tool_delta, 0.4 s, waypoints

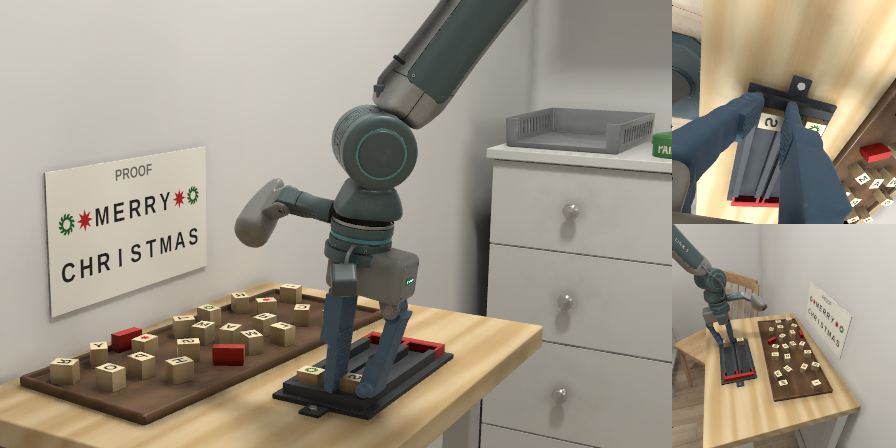R 10 364 983, -11 99 6, -87 -13 47, 24. Camera 394, 0 20 98, 100 -1 0

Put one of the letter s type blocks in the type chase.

R500500500500500501515
